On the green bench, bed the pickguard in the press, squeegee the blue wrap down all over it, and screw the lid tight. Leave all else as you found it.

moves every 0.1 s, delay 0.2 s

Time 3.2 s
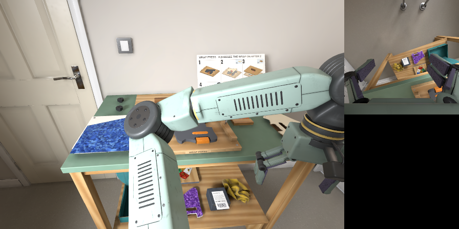C531 R568580309500600500403500526120e488555330 E516531

hold
R502501501500497500500e498493497
R506501502500492500500e496483493
R514502505500483500500e500476491
R521504508500473500500
R528506510500465500500e518487498
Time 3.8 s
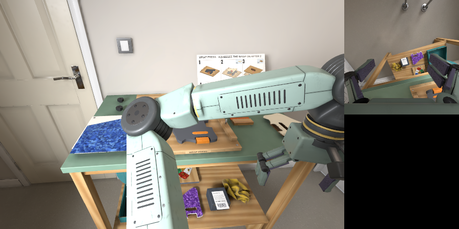C531 R570580310500600500402500518120e487551328 E516531

R531507511500461499500e523489499
R533508512500459499500
R534507513501457499500e526489497
R534507513501457500500e531503503
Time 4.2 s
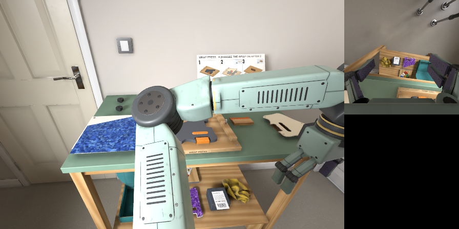C531 R581583314500600499406499466120e494545327 E516531

R533507512500458500500e531507504
R533508512500459499500e528501500
R533507512501459499500e529505501
R534507512501457499500e531506500
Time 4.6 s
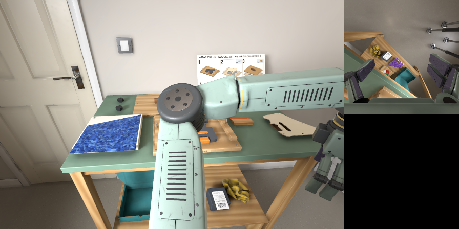C531 R597586320499600499450499414120e509543327 E516531

R533508512501458500500e529502497
R533507512501458500500e530496493
R534506512501458499500e530498493
R533507512501458499500e531510496
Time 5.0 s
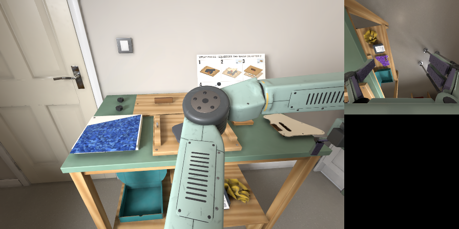C531 R612589326499600499511499401120e523544326 E516531

R534508512501457499500e533512495
R534509512501458500500
R533507512501459500500
R533507512500457499500
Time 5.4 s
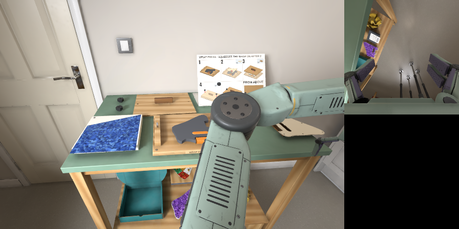C531 R626592331499600500566500425120e537547323 E516531

R533507512500458499500
R532507511501460499500
R530507510501464500500
R523505508501471500500
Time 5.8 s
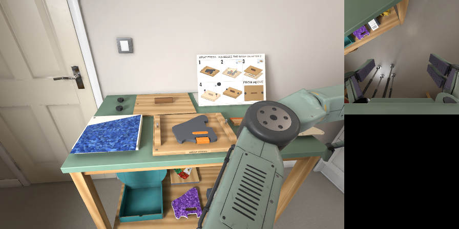C531 R638595336500600499596500471120e549549318 E516531

R516504506501480499500
R508502503501490499500
R503501501
R501500500500499500500
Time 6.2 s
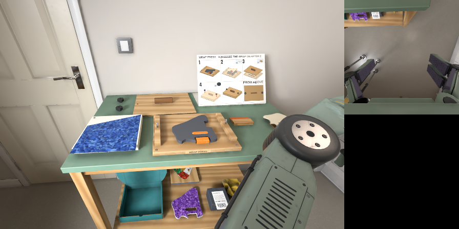C531 R647597339500600500600500509120e563553310 E516531

hold
R500500500
hold
B502498502
B508493509
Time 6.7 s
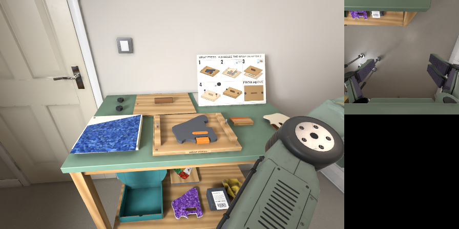C531 R647597339500600500599500510120e563553310 E516531

B517485517
B525478526
B532472533
B538467539
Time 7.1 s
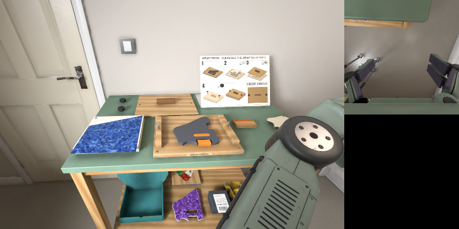C530 R647597339500600500599500510120e563553309 E516531

B542464543
B545462546
B545462546
B544463545
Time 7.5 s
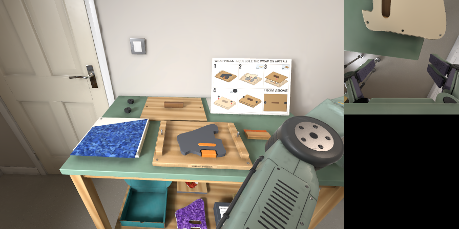C531 R647597339500600500599500510120e563553310 E516531

B540466541
B537468538
R500500500 B531473533
B524479525
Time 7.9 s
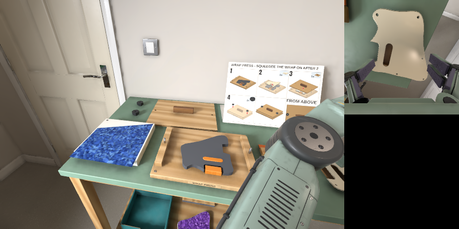C531 R647597339500600500599500510120e562553308 E516531

B516486517
B507494508
hold
hold
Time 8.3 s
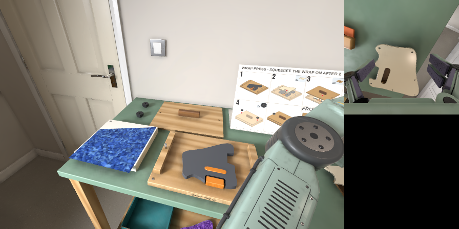C531 R647597339500600499599500510120e563553309 E516531

hold
hold
hold
hold
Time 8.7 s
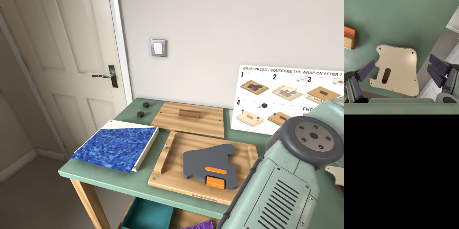C531 R647597339500600500599500510120e563553310 E516531

E494503
E473515
E443532
E415547
E406551
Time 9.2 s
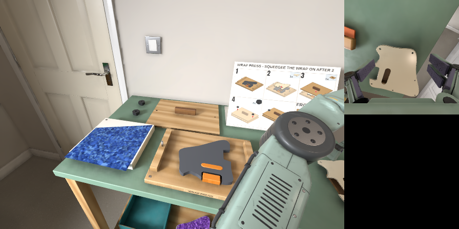C532 R641596347500600500599500516120e558552313 E512533

E419544
hold
hold
hold
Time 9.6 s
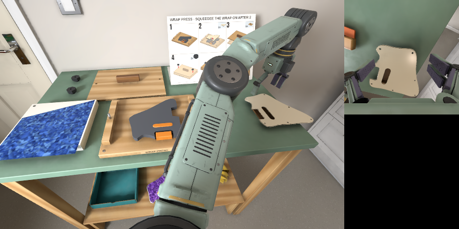C544 R586592392500600500586500552120e523548331 E490545

hold
hold
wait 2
R499504499
R497510497
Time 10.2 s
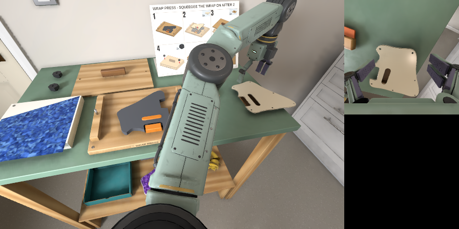C545 R582592395500600500584500554120e520548331 E489546

R496516496
R496520496500501500500
R497521497
R498518499
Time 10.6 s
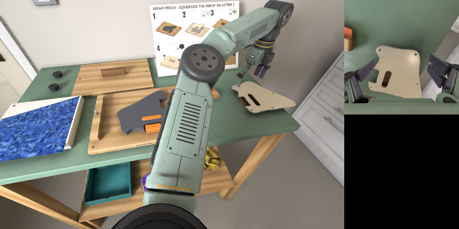C545 R581597394500600500584500554120e516548332 E489546

R499512500
R500508499
R500504500
hold
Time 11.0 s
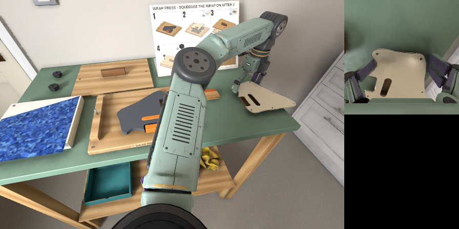C545 R580604393500600500585500553120e512551334 E489546

hold
R500500500500500500476
hold
hold
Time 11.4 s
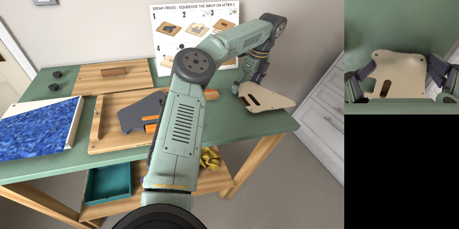C545 R580604393500600500585500553120e512551334 E489546

hold
hold
hold
hold
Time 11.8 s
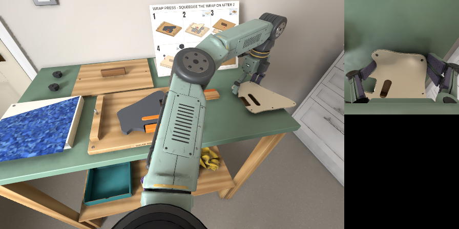C545 R580604393500600500585500553113e512551334 E489546

hold
hold
hold
R500495500
R499488499
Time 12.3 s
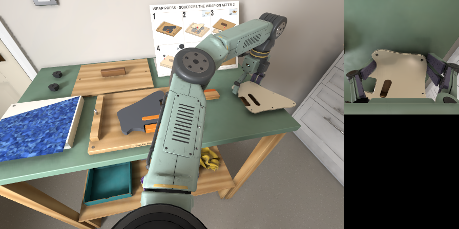C545 R580604393500600500585500553113e512551334 E489546

R495478495500497500500
R488473490500494500500
R477471481500490500500
R467474473499485500500
